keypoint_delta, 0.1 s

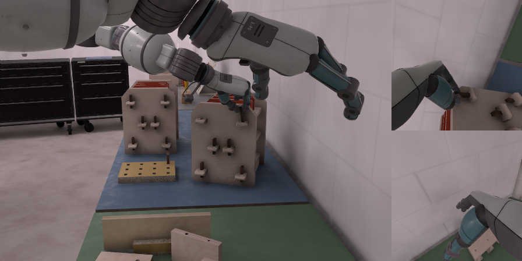R 157 109 583, 44 72 54, 77 0 -64, 119, tips 21 -14 152, 34 129 154, 9 130 155. L 147 279 1295, 31 73 61, -95 21 24, 0, tips 22 -44 153, 25 -68 155, 9 -56 79. Base. Camera 565, 0 26 96, 100 1 0

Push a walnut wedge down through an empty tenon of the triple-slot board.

R502500501499501500499501500t500500500i500501500m500500500 L512507498484502504493503502t504484495i503516494m500500500 B500500500
